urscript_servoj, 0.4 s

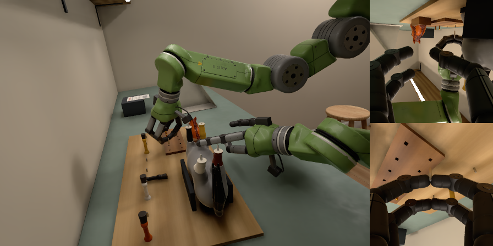R joints 10 21 32 56 126 116 96, 639 -369 55, 19 -31 -93, 85 53 0, 0, tips 19 -8 130, 18 7 130, -18 5 130, -18 -6 130. L joints -28 7 -4 100 75 -58 -134, 494 -205 97, 33 -91 -23, 94 34 -1, 21, tips 18 4 145, 18 -33 147, -18 -33 146, -18 99 132. Torso joints 688. Base. Camera 733 260 359, -24 -89 -38, -94 31 -12
servoj([0.1819, 0.3751, 0.5499, 0.9813, 2.1979, 2.0188, 1.6782]) # right
rq_move(255) # right
set_thumb([0.019, -0.008, 0.130]) # right
set_index([0.018, 0.007, 0.130]) # right
set_middle([-0.018, 0.005, 0.130]) # right
set_ring([-0.018, -0.006, 0.130]) # right
servoj([-0.4832, 0.1242, -0.0723, 1.7506, 1.3070, -1.0092, -2.3326]) # left
rq_move(212) # left
set_thumb([0.018, 0.004, 0.145]) # left
set_index([0.018, -0.033, 0.147]) # left
set_middle([-0.018, -0.033, 0.146]) # left
set_ring([-0.018, 0.099, 0.132]) # left
set_torso([0.688])
set_base([0.000, 0.000, 0.0000])

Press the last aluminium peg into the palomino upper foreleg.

servoj([0.1764, 0.3683, 0.6255, 0.9883, 2.1307, 2.1314, 1.5989]) # right
set_thumb([0.019, -0.005, 0.128]) # right
set_index([0.018, 0.002, 0.127]) # right
set_middle([-0.018, -0.001, 0.127]) # right
set_ring([-0.018, -0.001, 0.126]) # right
servoj([-0.4870, 0.1233, -0.0881, 1.7256, 1.3268, -0.9686, -2.4007]) # left
rq_move(211) # left
set_thumb([0.018, 0.005, 0.145]) # left
set_middle([-0.018, -0.033, 0.147]) # left
set_ring([-0.018, 0.104, 0.127]) # left
set_base([0.000, 0.000, -0.0002])
